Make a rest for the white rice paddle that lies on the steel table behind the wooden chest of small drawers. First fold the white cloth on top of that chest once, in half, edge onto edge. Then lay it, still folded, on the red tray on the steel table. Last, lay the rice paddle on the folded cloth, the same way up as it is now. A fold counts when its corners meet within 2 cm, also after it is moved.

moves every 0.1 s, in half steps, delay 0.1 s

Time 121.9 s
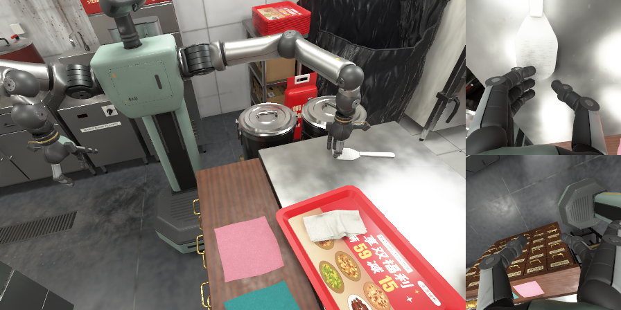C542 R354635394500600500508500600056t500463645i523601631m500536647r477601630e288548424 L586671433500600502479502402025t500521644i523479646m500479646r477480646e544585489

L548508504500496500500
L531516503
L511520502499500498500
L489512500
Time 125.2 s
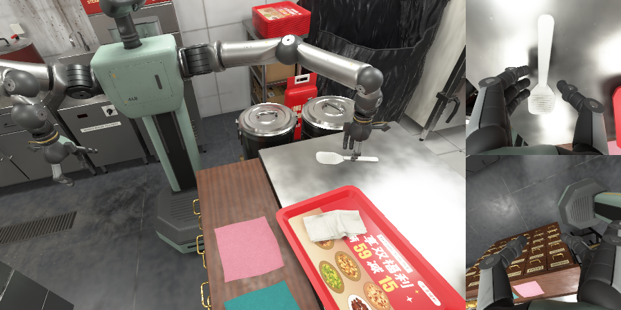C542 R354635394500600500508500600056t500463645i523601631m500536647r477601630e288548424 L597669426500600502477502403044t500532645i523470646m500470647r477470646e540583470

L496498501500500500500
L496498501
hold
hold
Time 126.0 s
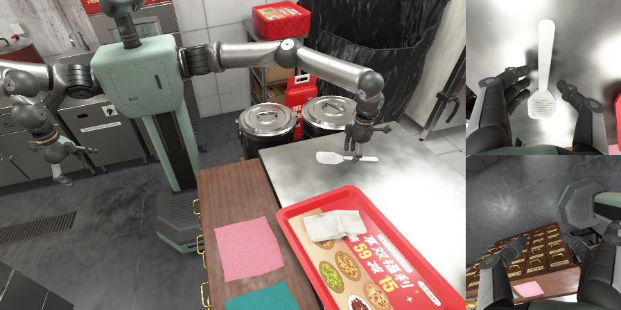C542 R354635394500600500508500600056t500463645i523601631m500536647r477601630e288548424 L598673426500600502477502403044t500532645i523470646m500470647r477470646e539586467

L497514503
hold
hold
hold
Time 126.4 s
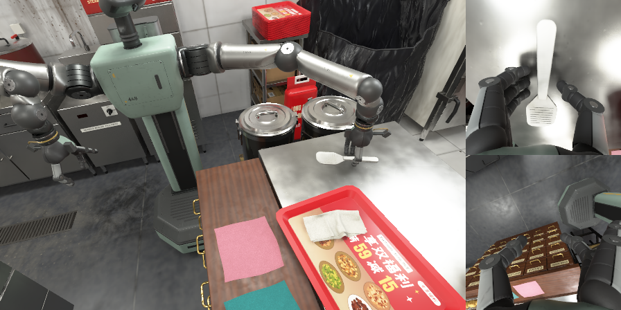C542 R354635394500600500508500600056t500463645i523601631m500536647r477601630e288548424 L599676426500600501477501403044t500532645i523470646m500470647r477470646e540587467

Lt500498500i500502500m500502500r500501500
Lt500495500i500505500m500505500r500505500
hold
L499500503502500499500t500495500i500505500m500505500r500505500
Lt500495500i500505500m500505500r500505500
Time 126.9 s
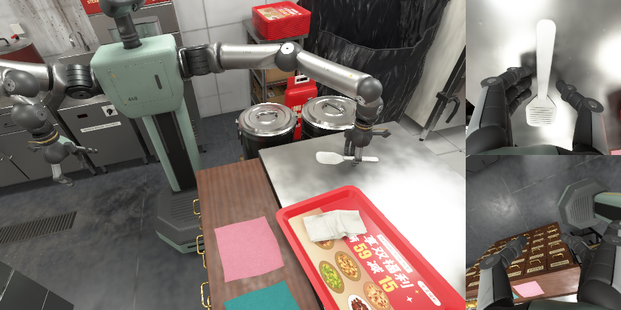C542 R354635394500600500508500600056t500463645i523601631m500536647r477601630e288548424 L599676425500600501477501403037t500529645i523474646m500474646r477474646e539587467

Lt500495500i500505500m500505500r500504500
Lt500495500i500505500m500505500r500505500
Lt500495500i500505500m500505500r500504500
Lt500495500i500505500m500505500r500504500
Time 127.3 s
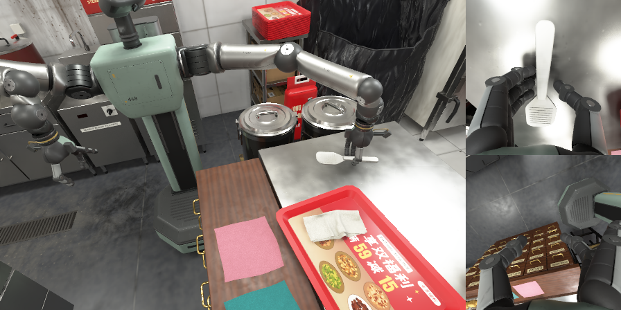C542 R354635394500600500508500600056t500463645i523601631m500536647r477601630e288548424 L599676425500600502477502403028t500525645i523480646m500480646r477479646e539587467

Lt500495500i500505500m500505500r500504500
Lt500495500i500505500m500505500r500504500
Lt500495500i500505500m500505500r500504500
Lt500499500i500502500m500505500r500505500
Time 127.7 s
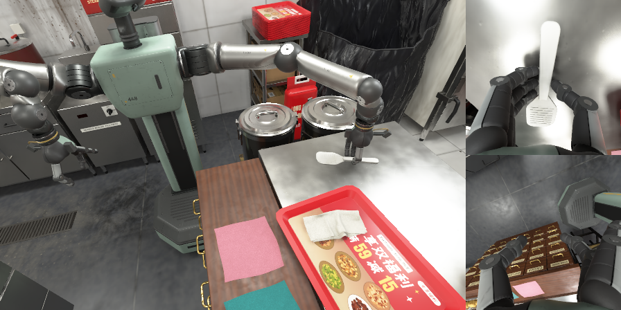C542 R354635394500600500508500600056t500463645i523601631m500536647r477601630e288548424 L599676425500600502477502403019t500521645i523485647m500485647r477484646e539587467

Li500499500m500500499
Lt500500499m500499499r500505500
Lt500495498i500503499m500503499r500501499
Lt500489496i500507498m500507498r500503498
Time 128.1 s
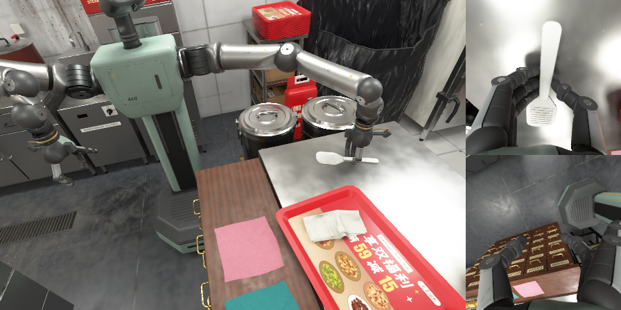C542 R354635394500600500508500600056t500463645i523601631m500536647r477601630e288548424 L599676425500600502477502403019t500522645i523485647m500486646r477487647e539587467

Lt500483494i500509497m500509497r500505497
hold
Lr500506498
Lm500508497
hold
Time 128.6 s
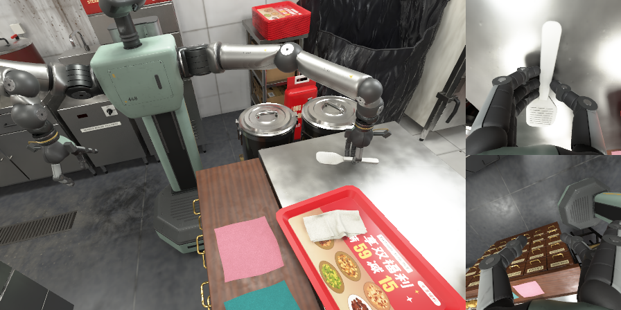C542 R354635394500600500508500600056t500463645i523601631m500536647r477601630e288548424 L599676425500600502477502403015t500520644i523487647m500487646r477487646e539587467

hold
L497482503
L495464504
L496452501
L495454504
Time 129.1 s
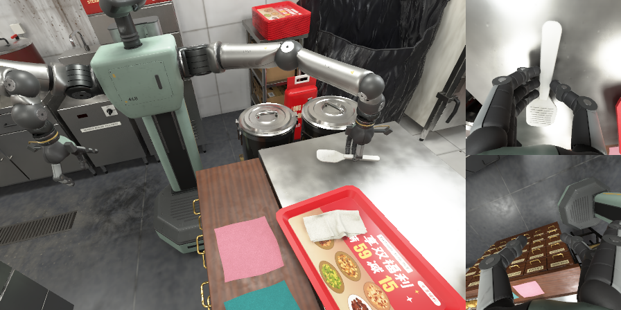C542 R354635394500600500508500600056t500463645i523601631m500536647r477601630e288548424 L599670426500600502477502403015t500520644i523487647m500487646r477487646e539584467

L495470504
hold
hold
hold
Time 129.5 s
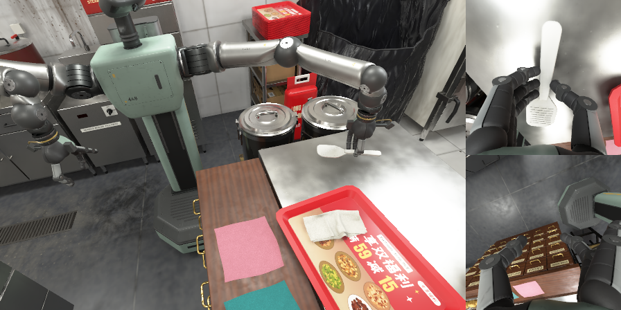C542 R354635394500600500508500600056t500463645i523601631m500536647r477601630e288548424 L599667426500600502477502403015t500520644i523487647m500487646r477487646e539583467

L488490485497498499500
L479484465496496500500
L470478447496492500500
L462478433496490500500
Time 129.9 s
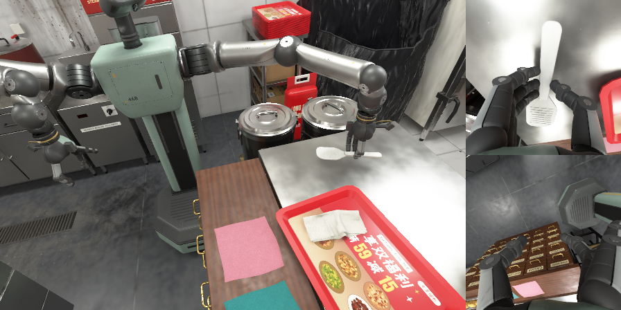C542 R354635394500600500508500600056t500463645i523601631m500536647r477601630e288548424 L595664419501600500480500402015t500520644i523486647m500487646r477487646e538582465

L458482422491490499500
L458490422491488499500
L456494422491486499500
L456496420491488499500
